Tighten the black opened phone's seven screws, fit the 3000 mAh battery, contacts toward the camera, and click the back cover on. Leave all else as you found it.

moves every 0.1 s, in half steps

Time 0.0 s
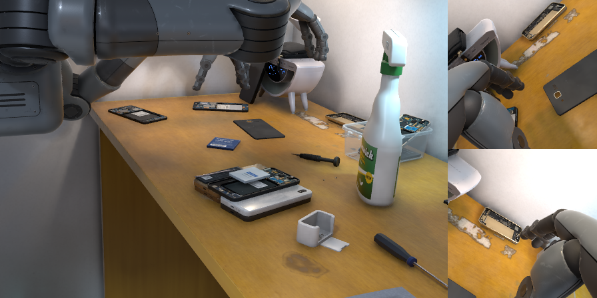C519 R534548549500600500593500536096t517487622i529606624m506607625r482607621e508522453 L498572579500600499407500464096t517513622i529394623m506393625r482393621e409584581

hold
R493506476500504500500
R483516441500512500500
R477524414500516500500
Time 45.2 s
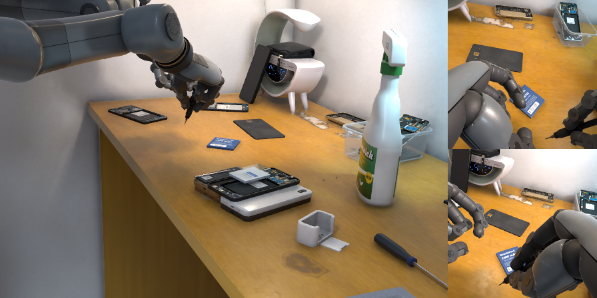C519 R484566511485590542587492548001t517537623i524554624m506555625r486543556e420524404 L478566530526571434424473441013t517474608i526433609m506457575r487460566e356521558

R514496468453476472500m500490495
R514496468453476474500t502519493i499491496m500489494
R514496468454474479500t502517494i499492497m500490495e564458491
R513498470459476482500
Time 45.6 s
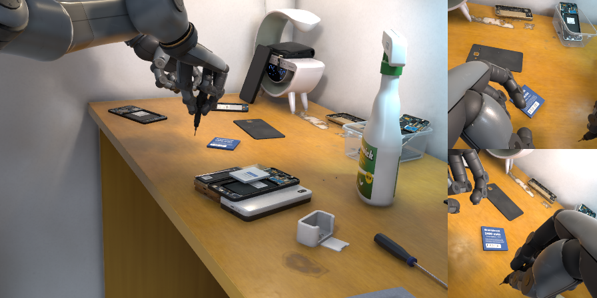C519 R488566502498600507576497565001t517537623i524554624m506555625r486543556e432516401 L478566530526571434424473441013t517474608i526433609m506457575r487460566e356521558

R509498481476486490500
hold
hold
R498500501
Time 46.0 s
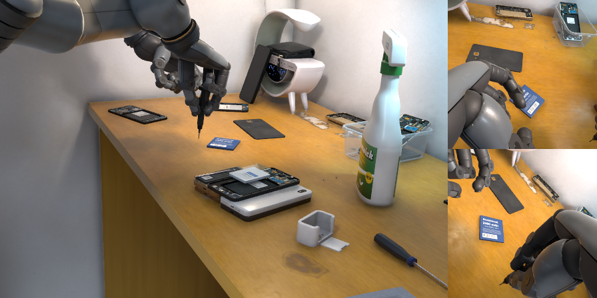C519 R489566501500600500573500569001t517537623i524554624m506555625r486543556e436513401 L478566530526571434424473441013t517474608i526433609m506457575r487460566e356521558

hold
hold
Lt500501502i500498503m500500502
Lt499509510i501488512m500497516
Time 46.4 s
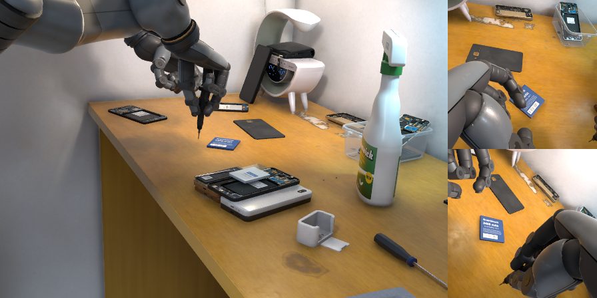C519 R489566501500600500573500568001t517537623i524554624m506555625r486543556e436513401 L478566530526571434424473441014t517475609i526432611m506457576r487460566e356521558

Lt499523515i502474516m500483536
Lt500531512i503470511m500452545
Lt500529504i502477502m500442531
Lm500458512
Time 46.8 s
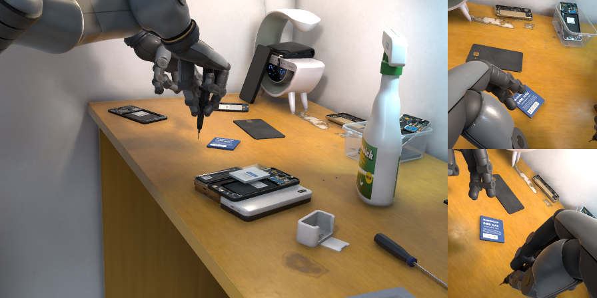C519 R489566501500600500573500568001t517537623i524554624m506555625r486543556e436513401 L478566530526571434424473441089t517508623i529399625m506406625r487460566e356521558

Li501495498m500478500
Lm500492500
hold
hold
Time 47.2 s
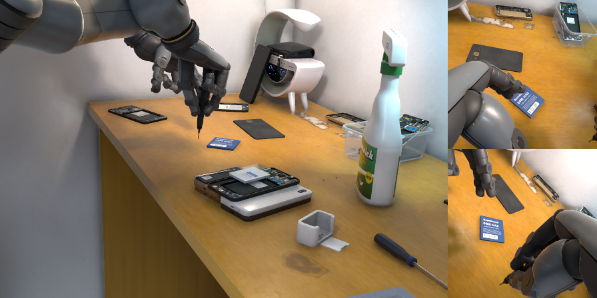C519 R489566501500600500573500568001t517537623i524554624m506555625r486543556e436513401 L478566530526571434424473441096t516513622i529399625m506393625r487460566e356521558

hold
hold
hold
hold
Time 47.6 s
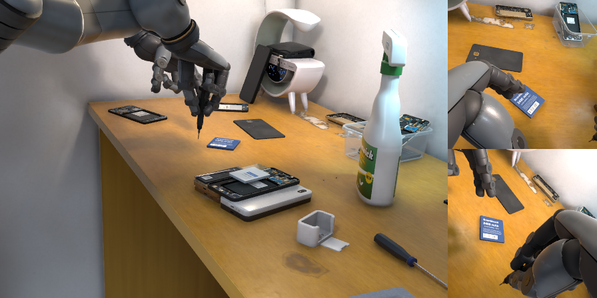C519 R489566501500600500573500568001t517537623i524554624m506555625r486543556e436513401 L478566530526571434424473441096t516513622i529399625m506393625r487460566e356521558

L498500501
L494506515508500502500e496504499
L486516542522500503500e487510493
L472528575536500504500e476518488
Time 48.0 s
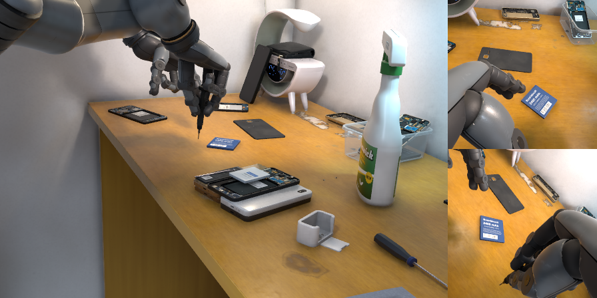C519 R489566501500600500573500568001t517537623i524554624m506555625r486543556e436513401 L476569536525578442424478438096t516513622i529399625m506393625r487460566e355522558

L452540608549498512500e465524483
L432546630559494518500e458526478
L416542636562494525500e455526475
L408536628557492528500e457524475
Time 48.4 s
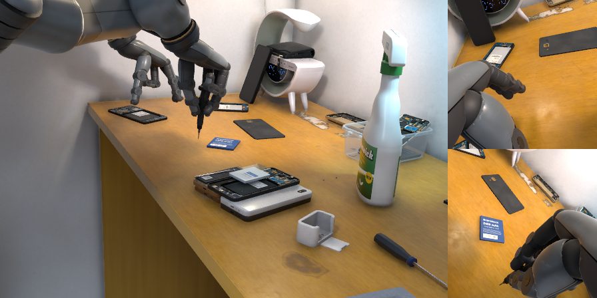C519 R489566501500600500573500568001t517537623i524554624m506555625r486543556e436513401 L460578565513597479429494430096t516513622i529399625m506393625r487460566e347527554

L413528607547492528500e464520479
L433518574534494522500e475512486
L464508539520498513500e487506493
L489502514
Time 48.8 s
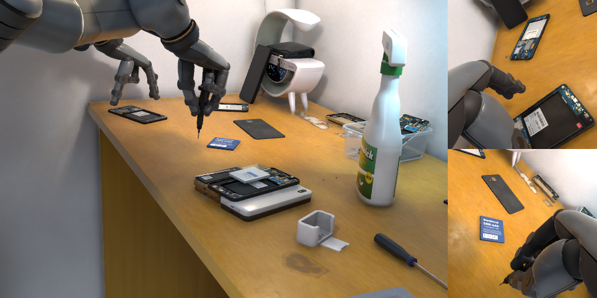C519 R488566501500600500573500568001t517537623i524554624m506555625r486543556e436513401 L448582579500600499431500428096t516513622i529399625m506393625r487460566e341530551

hold
Rt501516494
hold
hold
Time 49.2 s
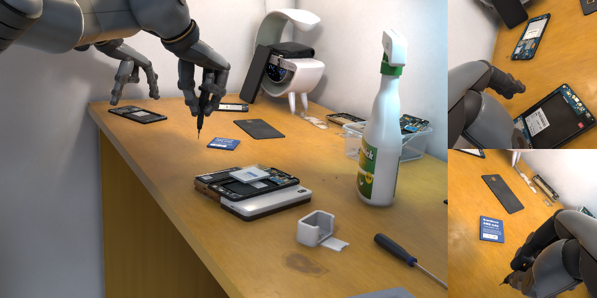C519 R489566501500600500573500568001t517537623i524554624m506555625r486543556e436513401 L448582579500600500431500428096t516513622i529399625m506393625r487460566e341530551

hold
hold
hold
hold
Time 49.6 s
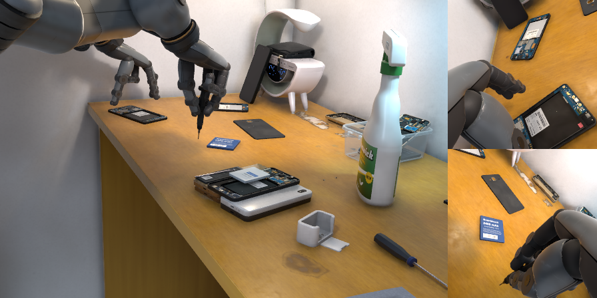C519 R489566501500600500573500568001t517537623i524554624m506555625r486543556e436513401 L448582579500600500431500428096t516513622i529399625m506393625r487460566e341530551

hold
hold
hold
hold
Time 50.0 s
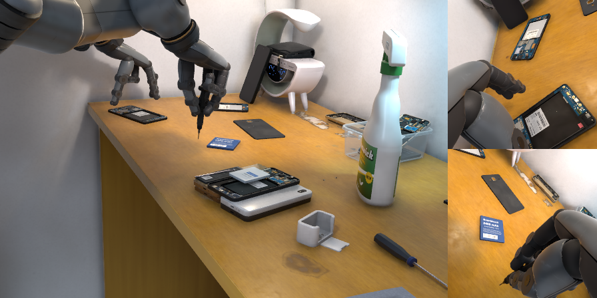C519 R489566501500600500573500568001t517537623i524554624m506555625r486543556e436513401 L448582579500600500431500428096t516513622i529399625m506393625r487460566e341530551

hold
hold
hold
hold
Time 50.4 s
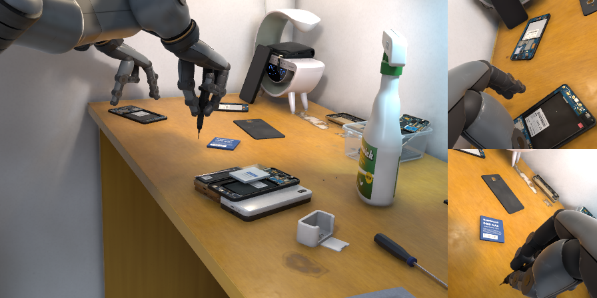C519 R489566501500600500573500568001t517537623i524554624m506555625r486543556e436513401 L448582579500600500431500428096t516513622i529399625m506393625r487460566e341530551

hold
hold
hold
hold
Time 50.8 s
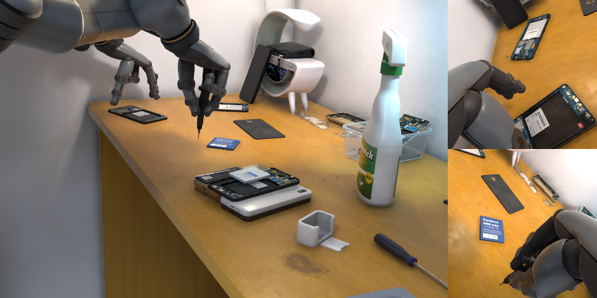C519 R489566501500600500573500568001t517537623i524554624m506555625r486543556e436513401 L448582579500600500431500428096t516513622i529399625m506393625r487460566e341530551

hold
hold
hold
hold
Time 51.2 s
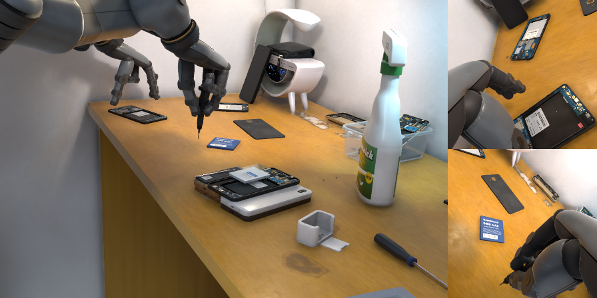C519 R489566501500600500573500568001t517537623i524554624m506555625r486543556e436513401 L448582579500600500431500428096t516513622i529399625m506393625r487460566e341530551

hold
hold
hold
hold
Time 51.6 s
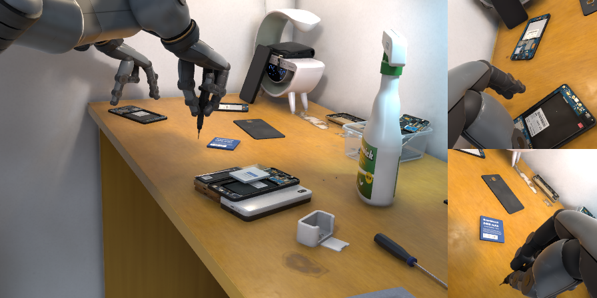C519 R489566501500600500573500568001t517537623i524554624m506555625r486543556e436513401 L448582579500600500431500428096t516513622i529399625m506393625r487460566e341530551

hold
hold
hold
hold
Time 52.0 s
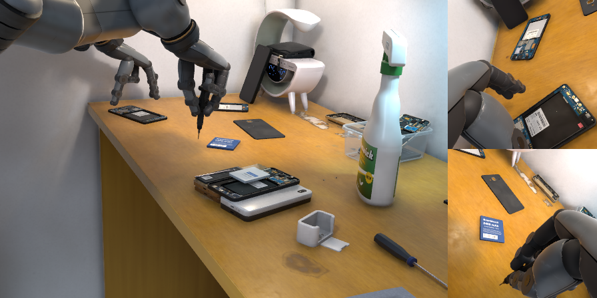C519 R489566501500600500573500568001t517537623i524554624m506555625r486543556e436513401 L448582579500600500431500428096t516513622i529399625m506393625r487460566e341530551

hold
hold
hold
hold
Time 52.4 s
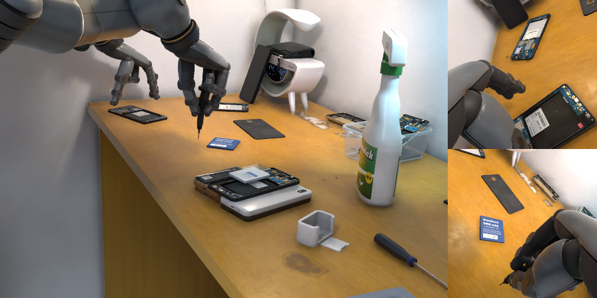C519 R489566501500600500573500568001t517537623i524554624m506555625r486543556e436513401 L448582579500600500431500428096t516513622i529399625m506393625r487460566e341530551

hold
hold
hold
hold
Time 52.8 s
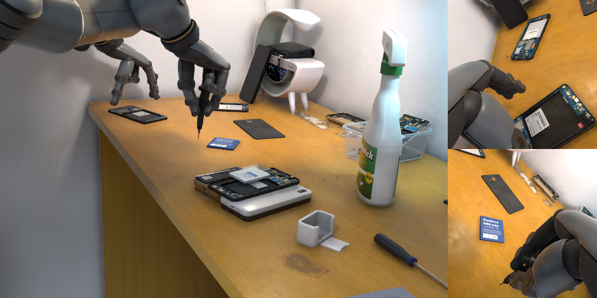C519 R489566501500600500573500568001t517537623i524554624m506555625r486543556e436513401 L448582579500600500431500428096t516513622i529399625m506393625r487460566e341530551

hold
hold
hold
hold
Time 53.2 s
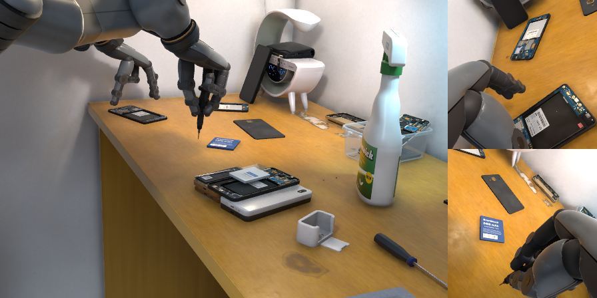C519 R489566501500600500573500568001t517537623i524554624m506555625r486543556e436513401 L448582579500600500431500428096t516513622i529399625m506393625r487460566e341530551

hold
hold
hold
hold
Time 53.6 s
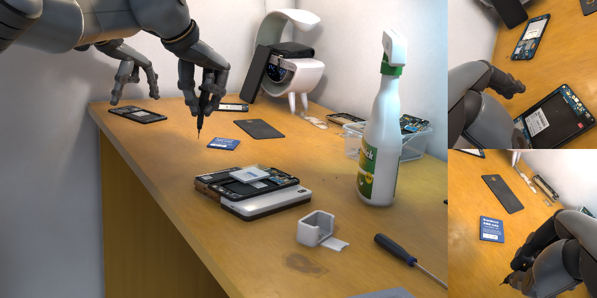C519 R489566501500600500573500568001t517537623i524554624m506555625r486543556e436513401 L448582579500600500431500428096t516513622i529399625m506393625r487460566e341530551

hold
hold
hold
hold
